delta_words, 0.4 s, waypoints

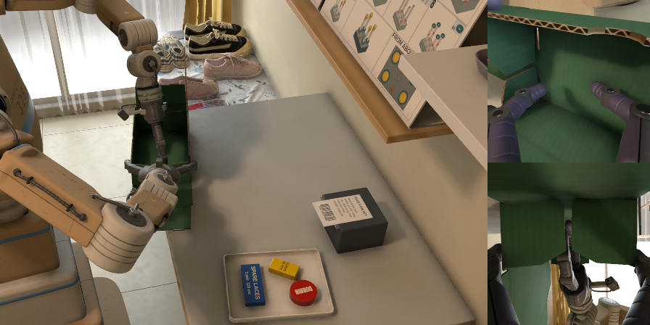R -177 963 1130, -9 43 90, -100 -6 -7, 126, tips 0 -80 141, 0 79 142. L -179 991 1188, 18 89 -42, -21 46 86, 51, tips 0 33 145, 0 -35 146. Base. Camera 1873, 2 65 76, 100 -2 0

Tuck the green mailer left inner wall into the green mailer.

R right 1 down 1 tipaway 0 close 2t500517508i500475510 L down 8 near 1 tipnear 1 open 18t500518503i500500500 B500500500
